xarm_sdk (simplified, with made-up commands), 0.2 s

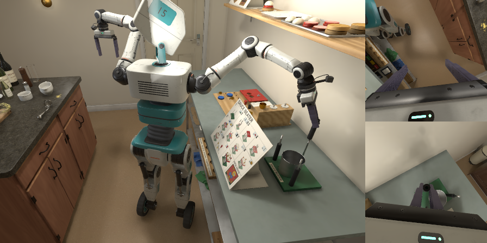R -57 -794 278, -13 -45 -89, -95 30 0, 19. L 329 501 384, 0 0 -100, 0 100 0, 128. Base. Camera -989 -422 835, 79 23 -56, 27 -96 -1
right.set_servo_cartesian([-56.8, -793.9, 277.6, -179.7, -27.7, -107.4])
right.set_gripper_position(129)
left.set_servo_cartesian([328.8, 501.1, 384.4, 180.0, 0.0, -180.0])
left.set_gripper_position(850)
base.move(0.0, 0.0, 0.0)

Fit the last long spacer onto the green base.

right.set_servo_cartesian([-57.6, -796.4, 271.9, -179.6, -28.0, -107.4])
right.set_gripper_position(0)
left.set_servo_cartesian([328.9, 501.4, 384.3, 180.0, 0.0, -180.0])
base.move(0.0, 0.1, 0.0)
